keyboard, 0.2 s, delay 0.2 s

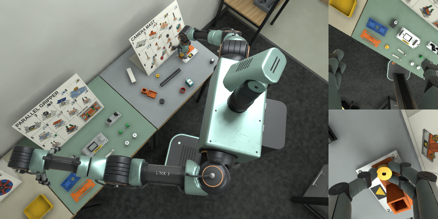R 168 1399 899, 0 100 0, -38 0 92, 15, tips 0 -17 144, 12 16 146, -12 15 146. L -440 1025 107, 0 100 0, 23 0 97, 126, tips 0 75 145, 12 -74 147, -12 -74 147. Base. Camera 1434, 3 94 33, 100 -3 0

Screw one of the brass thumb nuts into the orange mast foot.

R> d1 f1 q21 z3
